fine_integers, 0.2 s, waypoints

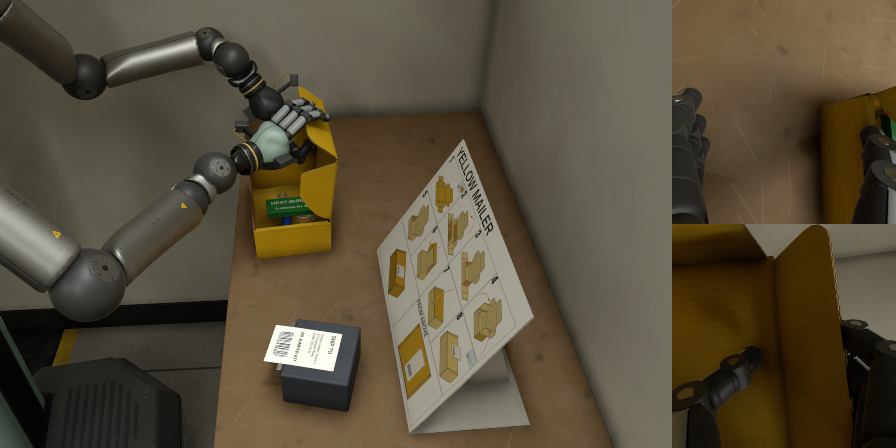R 674 65 225, 86 52 -4, 6 -2 100, 40, tips 0 -27 144, 23 36 146, 0 31 147, -23 31 146. L 656 262 64, 53 -32 -79, -11 -94 31, 126, tips 0 76 145, 23 -74 147, 0 -74 147, -23 -74 147. Base. Camera 526 -1035 942, 13 74 -66, 98 -18 -2
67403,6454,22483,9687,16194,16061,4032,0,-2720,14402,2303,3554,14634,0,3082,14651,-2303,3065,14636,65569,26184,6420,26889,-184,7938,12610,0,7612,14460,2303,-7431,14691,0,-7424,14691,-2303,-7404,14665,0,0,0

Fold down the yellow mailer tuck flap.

65977,6592,20321,9699,16290,16045,4926,0,-3464,14473,2303,3178,14633,0,3322,14648,-2303,3350,14634,65426,26205,5039,27524,-447,7891,11765,0,5448,15092,2303,-7340,14699,0,-7414,14698,-2303,-7395,14672,-11,-3,-3
